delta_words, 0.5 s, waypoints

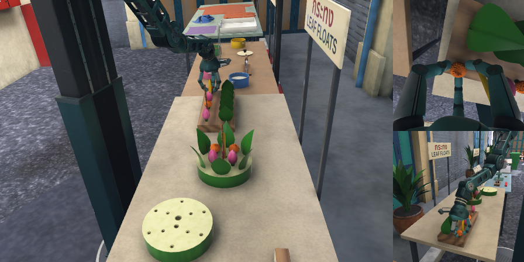R 26 564 1389, 0 100 1, -32 0 -95, 32, tips 0 -25 152, 21 12 152, -21 12 152. Base. Camera 629, -4 50 87, 100 8 0

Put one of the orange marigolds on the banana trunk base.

R up 23 close 18t500505499i494497498m507496498 B500500500
